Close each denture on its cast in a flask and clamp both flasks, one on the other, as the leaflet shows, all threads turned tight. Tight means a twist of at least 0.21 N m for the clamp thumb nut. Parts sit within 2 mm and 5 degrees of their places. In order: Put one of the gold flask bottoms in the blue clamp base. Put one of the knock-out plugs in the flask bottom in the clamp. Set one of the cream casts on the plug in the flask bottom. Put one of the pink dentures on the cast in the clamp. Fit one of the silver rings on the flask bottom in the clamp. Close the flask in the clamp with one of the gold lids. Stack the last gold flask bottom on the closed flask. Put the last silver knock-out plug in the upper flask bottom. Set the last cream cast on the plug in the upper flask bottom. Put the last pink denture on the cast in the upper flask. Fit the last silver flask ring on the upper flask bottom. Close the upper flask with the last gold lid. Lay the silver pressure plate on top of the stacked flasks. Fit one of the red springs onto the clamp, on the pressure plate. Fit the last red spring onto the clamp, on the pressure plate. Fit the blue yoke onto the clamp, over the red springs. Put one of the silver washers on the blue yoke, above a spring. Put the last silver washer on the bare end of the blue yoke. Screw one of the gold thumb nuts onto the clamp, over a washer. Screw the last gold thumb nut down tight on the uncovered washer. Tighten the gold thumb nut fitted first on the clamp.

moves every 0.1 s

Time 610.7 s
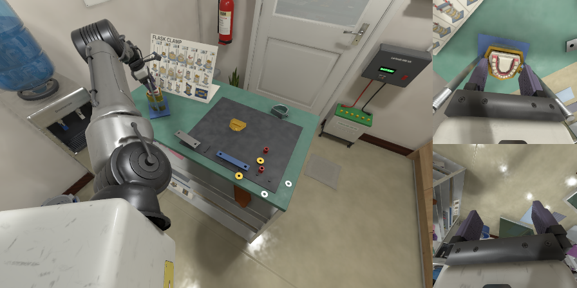C552 R586600161500600500512500401094e532565100 L415635448529595509530500405060e422554374 E583553

L472491491
L478494493
L486496495
L494499498
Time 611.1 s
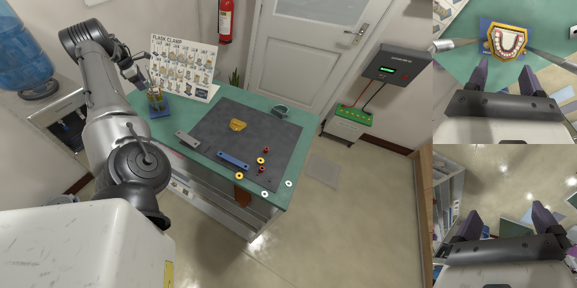C552 R586600161500600500512500401094e532565100 L406632445529595509530500405060e418553371 E583553

hold
L500500500
hold
hold
Le491502495
